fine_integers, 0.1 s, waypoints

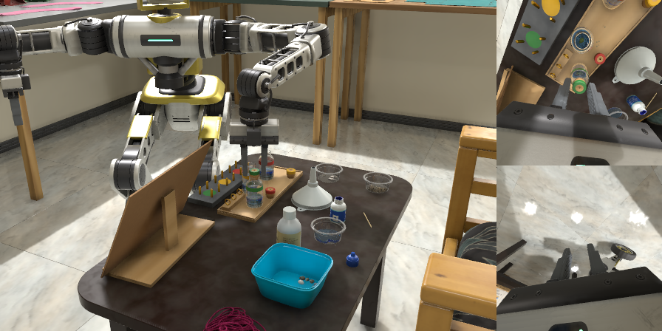R 361 -339 173, 0 -1 -100, -86 -51 0, 30. L 506 296 101, 0 0 -100, -3 100 0, 32. Base. Camera 1608 360 586, -92 -7 -39, -7 100 -1
36113,-33889,17266,27234,-15615,106,3039,50584,29618,10054,-489,31365,8,3172,0,0,0

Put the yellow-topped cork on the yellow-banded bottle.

36127,-33827,17229,27228,-15699,87,3039,50580,29600,10084,-384,31377,68,3172,0,0,6
